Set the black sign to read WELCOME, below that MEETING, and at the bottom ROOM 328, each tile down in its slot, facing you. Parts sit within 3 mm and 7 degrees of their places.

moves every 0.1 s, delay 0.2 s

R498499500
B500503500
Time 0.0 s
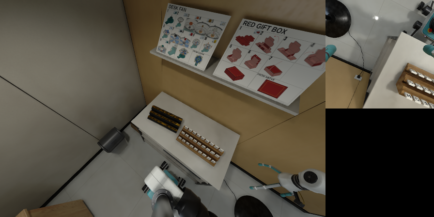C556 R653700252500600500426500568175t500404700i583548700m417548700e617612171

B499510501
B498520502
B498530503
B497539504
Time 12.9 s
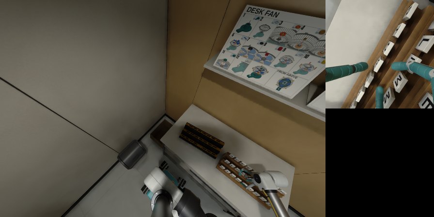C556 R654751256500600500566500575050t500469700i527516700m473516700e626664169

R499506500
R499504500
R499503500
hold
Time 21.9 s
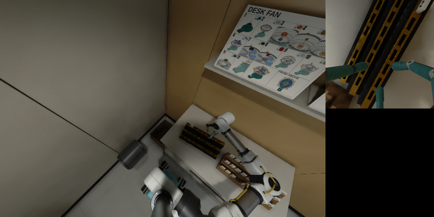C556 R607729334500600501560500580050t500469700i527516700m473516699e630668242

R554497448500502499500e513496443
R555497448500503499500e510493443
R554498448e507492446
R555499448499503500500
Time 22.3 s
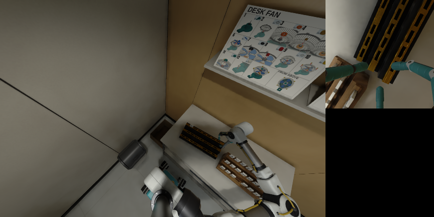C556 R625728318499600501562500578050t500469700i527516700m473516699e634667226

R554501449499503500500
R553503450
R548508454500502500500
R541512460500502499500
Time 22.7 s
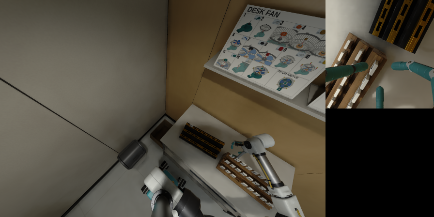C556 R645728299500600500565500576050t500469700i527516700m473516699e636665208

R528516472
R516516484
R506512493
hold
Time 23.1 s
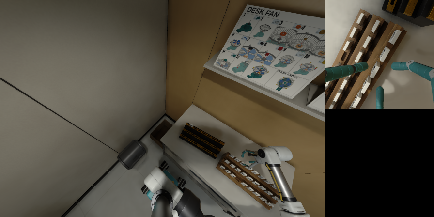C556 R660732285499600501567500574050t500469700i527516700m473516699e634665196

R499500500
hold
hold
R497507501500501500500t500506500i495497500m504497500
R496515501t500512500i490494500m509494500
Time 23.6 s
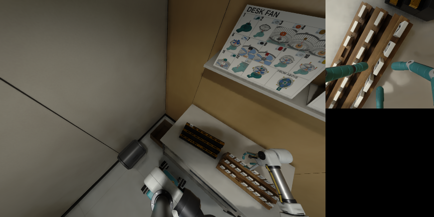C556 R662736283500600500567500574050t500469700i527516700m473516699e634666195

R496520500t500513500i489493500m510494500e499505499
R498519500t500513500i489493500m510494500e499505499
R498514500t500511500i490494500m510494500e499504499
R498509500t500506500i495497500m509495500e500502501
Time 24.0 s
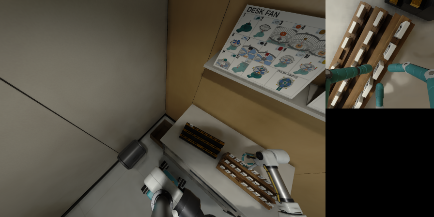C556 R662740283500600500567500574030t500480700i519511700m481511699e634667195

Rt500501500i496498500m504498500e500501500
Rt500507497i493496497m505497498
Rt500518493i481488491m516489492
Rt500526489i472482485m526483486
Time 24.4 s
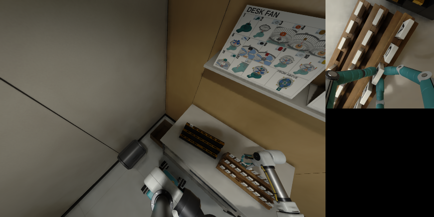C556 R662744283500600500567500574012t500487700i511507700m490507700e634668195

Ri477482487m523483488
R498497500i481482489m519484489
R499489500t500522491i482482489m518483490
R498479500i482481489m517483490
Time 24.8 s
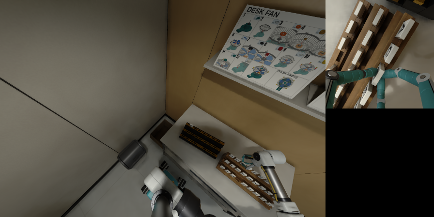C556 R662745283500600500567500574004t500490699i504506698m495506697e634668195

R496464502
R492455506
R483454515500499500500t500523491i478484488m521485489
R472461526
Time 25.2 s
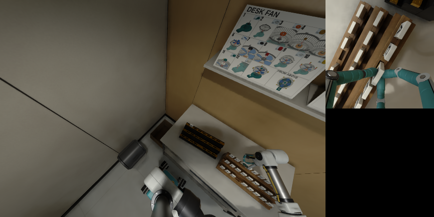C556 R661736283500600501567500574004t500489699i504505698m495505697e634665195

R460472538499498500500e504493532
R451481546499497500500e503497539
R446490551e502499545
R444497552500497500500
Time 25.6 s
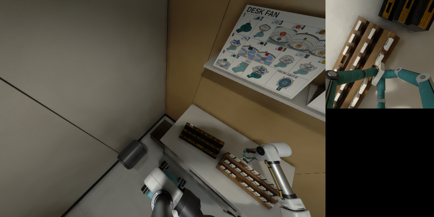C556 R653725291500600501566500575004t500490699i504506698m495506697e635663202

R444501552t500522491i480484488m520485489
R444503552501497501500
R444504551500497501500
R445505551500497500500i479483488m521485489
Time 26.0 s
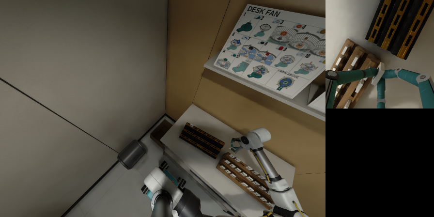C556 R632722312500600500564500577004t500490699i504506698m495506697e635663224

R445504552t500523491i478483488m522484488e484503554
R445505552501498500500e480503556
R445505552501497500500e477502554
R445507551501497500500e473505554
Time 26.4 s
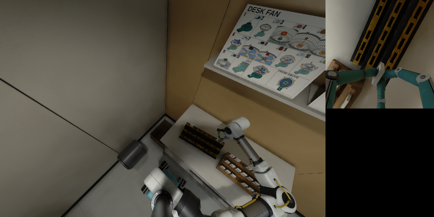C556 R615724328500600499561500579004t500490699i504506698m495506697e631665239

R445509551501497500500e469504554
R446511550501498500500t500522491i479483488m521484489
R452516544501498500500
R460520536501498500500
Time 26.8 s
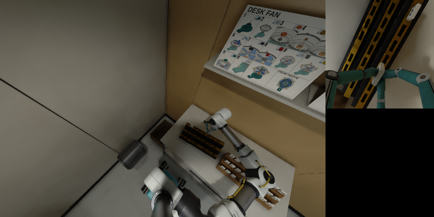C556 R596728347500600500558500581004t500490699i503506698m495506697e622667260

R473522524
R485520513
R494513504
hold
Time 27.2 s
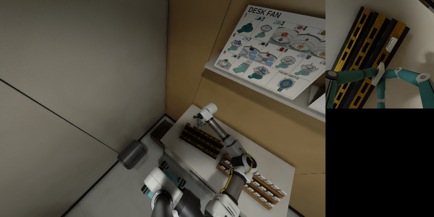C556 R581736361500600500556500583004t500490699i504506698m495506697e610671274

hold
R499499500
hold
hold
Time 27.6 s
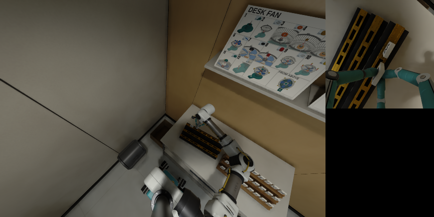C556 R581738362499600500556500583004t500490699i504506698m495506697e610672274

R498501500499499500500
R497503500497497501500
R496505500497497501500
R496505500
R498505500
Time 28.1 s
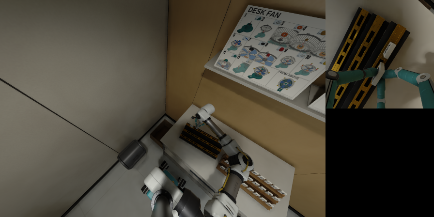C556 R580739362499600499555502584004t500490699i504506698m495506697e609672275

R499505500
R499505500
R498505499
R498505499
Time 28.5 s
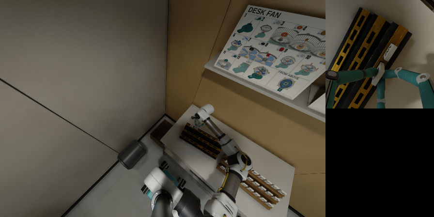C556 R580742362498600498554503584004t500490699i504506698m495506697e608673276

R499505499
R499505500
R499505500
R498504500
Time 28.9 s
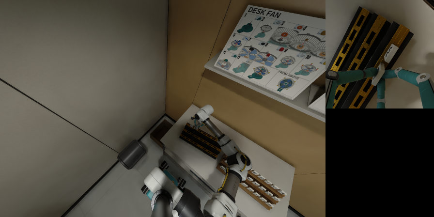C556 R580744362498600498554503584004t500490699i503506698m495506697e608674275

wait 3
Ri480482488m521484488
hold
R499500500
hold
hold
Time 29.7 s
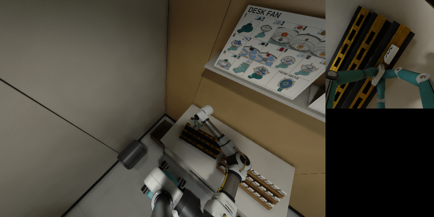C556 R580745362498600498554503584004t500490699i504506698m495506697e608675275

Rt500513495i488490494m512491494
R499499499t500501500i499499500m501499500
Rt500499500i501500500m499500500
Rt500499500i501501500m499501500
R498499500t500499500i501501500m498501500
R498497500t500498500i502501500m498501500
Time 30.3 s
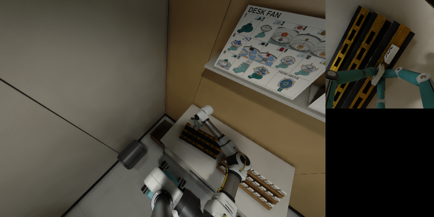C556 R580745362498600498554503584007t500488699i505507698m494507698e608675275

R498488500t500491500i511504501m491503501e501491503
R499477499t500485500i517506501m485506501
R504470493t500484500i518508501m483507501
R510469485501501500500t500490500
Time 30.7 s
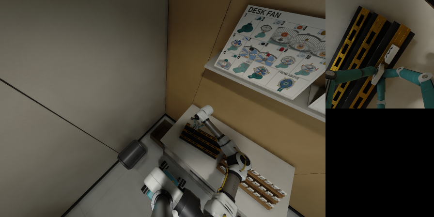C556 R580743362498600498554503584019t500481699i511509699m488509698e609672275

R522475471501502499500i506503500m494503500
R533482458501502499500
R541489447501503499500
R544494443501503499500m499500500e537499441
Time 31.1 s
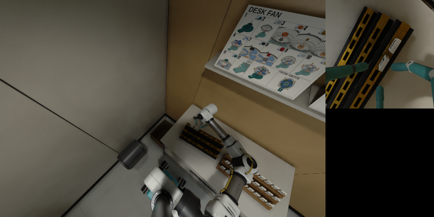C556 R584734357499600499555502584048t500469699i526516699m474515699e614669270

R544498442500503500500e533499438
R544501443500503500500e528499438
R544502444499504500500e523500438
R544502443499504500500e519499437
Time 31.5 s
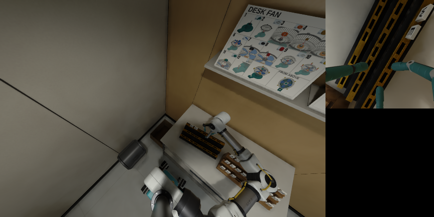C556 R599731338500600501558499582050t500468699i527516699m473516699e627669250

R545502443499504500500
R545502443499503500500
R545504443499503500500
R544505443499503500500
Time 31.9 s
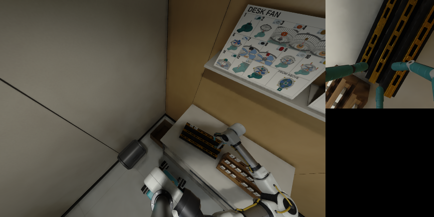C556 R616732317500600501562500579050t500468699i527516699m473516699e634669227

R544508444500503500500
R542512446500503499500e497493444
R537518452499503499500e495495451
R530522461
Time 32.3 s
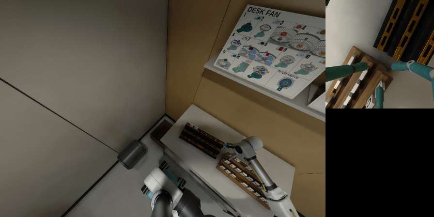C556 R632734297499600501565500576050t500468699i527516699m473516699e635668205

R520523474500502500500
R511521485
R503513495
hold
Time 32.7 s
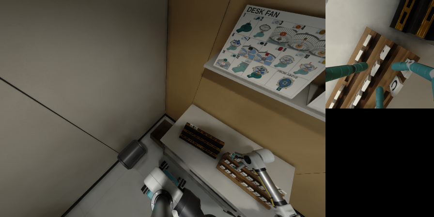C556 R644742282500600500567500574050t500468699i527516699m473516699e633667191

hold
hold
hold
hold
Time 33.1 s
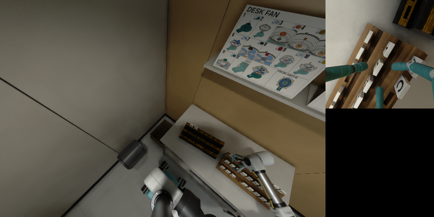C556 R645746281500600501567500574050t500468699i527516699m473516699e633668190

hold
R499498500
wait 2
R498506500t500505500i496497500m504498500
R497514499500499500500t500511500i491494500m509495500
R497520499t500511500i490494500m510495500
R498520499t500511500i490494500m509495500
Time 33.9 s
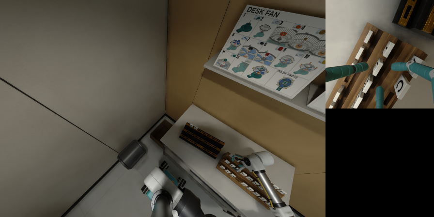C556 R645747281500600501567500574045t500471699i525515699m475515699e633668190

R499514500t500511500i490494500m509494500
R498509500t500510500i491495500m509494500
Rt500507498i491495497m509495497
Rt500516493i479487490m521488490
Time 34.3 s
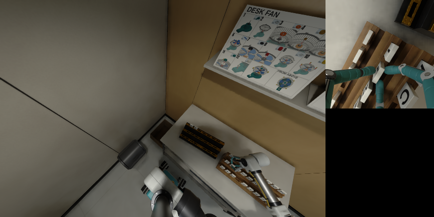C556 R645754281499600500567500575016t500486699i512507699m487508699e632671190

Rt500527487i469480482m532480482
Rt500529487i469479481m531480482
Rt500529487i469479481
R499497500m529479483
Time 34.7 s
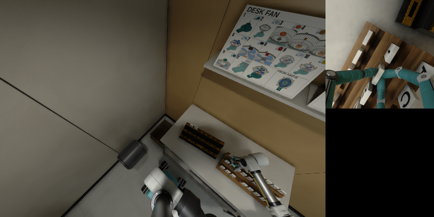C556 R645755281499600500567500575003t500490698i504506697m496506696e632671190

R499489500t500528488
R498478500m529480483
R496464503
R492455508
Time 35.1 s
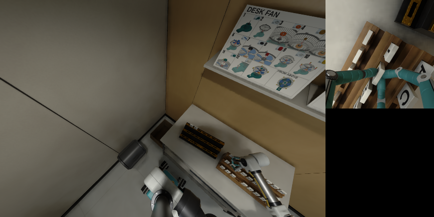C556 R645752281500600501567500575003t500490698i504506697m496506696e632670190

R483455522500499500500
R472461536499498500500e507492534
R461471550499497500500e507496549
R456479558499497500500e505498557
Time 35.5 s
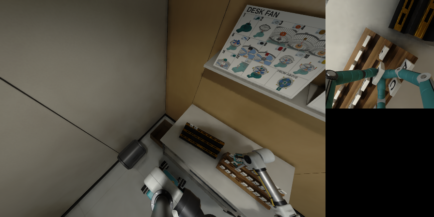C556 R641738286500600501566499575003t500490698i504506697m496506696e633668192

R453486562500497500500
R453490562500497500500
R452493562500497500500
R452495562501497500500
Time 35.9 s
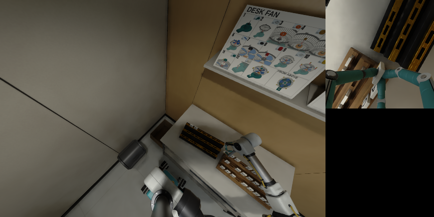C556 R624731309500600500563500578003t500490698i504506697m496506696e635667218

R452496562501497500500
R452497562501497500500e479500566
R452500562501497499500e475498564
R453503561501497499500
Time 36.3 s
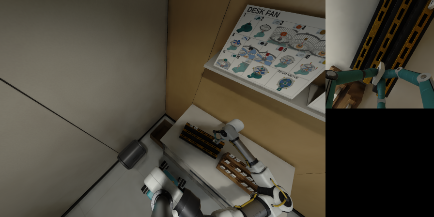C556 R610730328499600500560500580003t500490698i504506697m496506696e632668237

R457508555501497500500
R464513546501497500500
R475518531
R486519517
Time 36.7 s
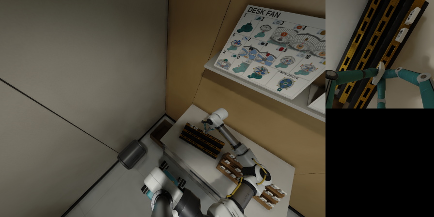C556 R593733351500600500557500582003t500490698i504506697m496506696e619669263

R495513506
R498506501
hold
hold
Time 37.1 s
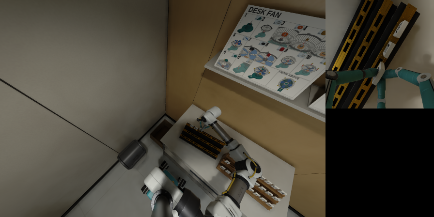C556 R590738355500600500556500583003t500490698i504506697m496506696e616672267

hold
R498500499t500527488i470478481
R498502499499499501500
R497504499499499502500
R497505499499499502500
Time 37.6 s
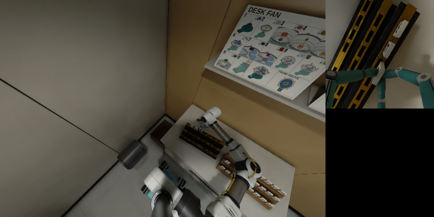C556 R590738356500600501556500583003t500490698i504506697m496506696e616672267

R498505499
R498505499
R498505500
R498505500
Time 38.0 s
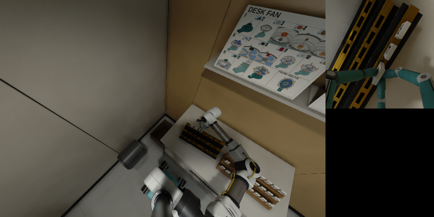C556 R590740355498600500555502583003t500490698i504506697m496506696e616673267

R498505500
R499504500
R499504500i470479482
R499504500
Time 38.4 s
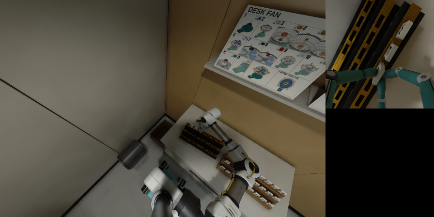C556 R589742355497600499555502583003t500490698i504506697m496506696e616674267

R498504500
R498503500
hold
hold
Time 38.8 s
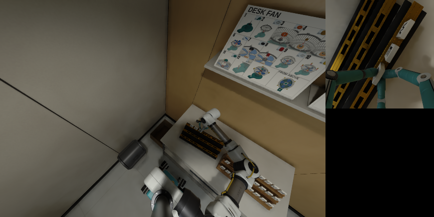C556 R590745355497600500555502583003t500490698i504506697m496506696e615675267

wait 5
Rt500518493i480486489m519486490
R499498499t500504499i495497498m505497498
Rt500499500i501500500m499500500
Rt500499500i501501500m499501500
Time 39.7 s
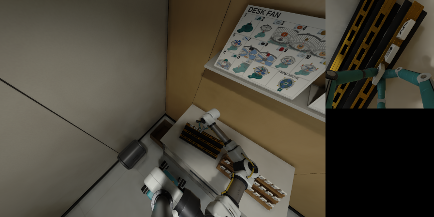C556 R590745355497600500555502583004t500490698i504506697m496506696e615676267

Rt500499500i501501500m499501500
R498497500t500498500i502501500m498501500
R498488500t500493500i508503501m492503501
R499477499t500485501i515506502m485506502e503487501
